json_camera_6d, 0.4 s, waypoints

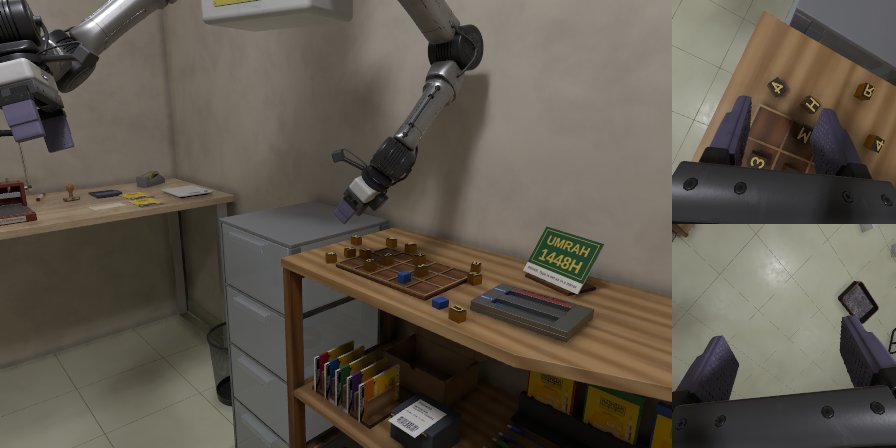R -441 -131 724, 30 95 6, 15 1 -99, 94. L 32 -30 1125, -52 63 58, 53 -29 80, 56. Camera 1260, 0 -97 -26
{"right": {"position": [-0.441, -0.131, 0.724], "rotation": [0.944, -0.300, 0.139, 0.150, 0.011, -0.989], "gripper": 0.094}, "left": {"position": [0.032, -0.030, 1.125], "rotation": [-0.671, -0.718, 0.185, 0.531, -0.292, 0.795], "gripper": 0.056}}

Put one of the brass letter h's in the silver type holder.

{"right": {"position": [-0.441, -0.132, 0.723], "rotation": [0.944, -0.300, 0.139, 0.149, 0.011, -0.989], "gripper": 0.094}, "left": {"position": [0.039, -0.004, 1.204], "rotation": [-0.370, -0.834, 0.410, 0.862, -0.144, 0.485], "gripper": 0.056}}
